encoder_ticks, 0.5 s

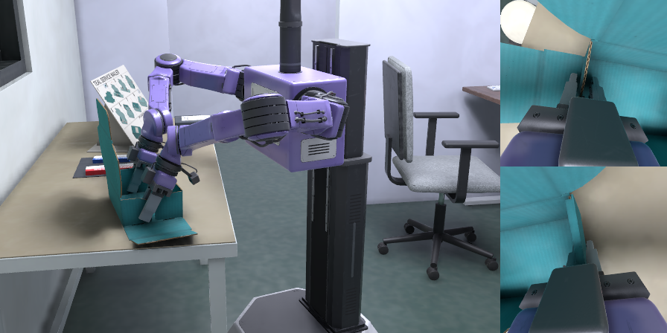R joints 105 42 65 119 -91 -80 107, 501 -124 23, 43 -1 -90, 0 -100 1, 13. L joints 106 39 63 119 -96 -77 109, 514 109 29, 50 0 -87, -1 -100 0, 26. Torso joints 591. Base. Camera 758 1451 585, -35 -88 -31, -93 38 -2
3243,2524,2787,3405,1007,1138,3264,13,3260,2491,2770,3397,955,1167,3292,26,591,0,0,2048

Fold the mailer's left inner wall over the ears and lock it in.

3239,2513,2778,3404,986,1130,3282,6,3390,2634,2821,3405,1309,1038,3096,0,590,0,0,2048
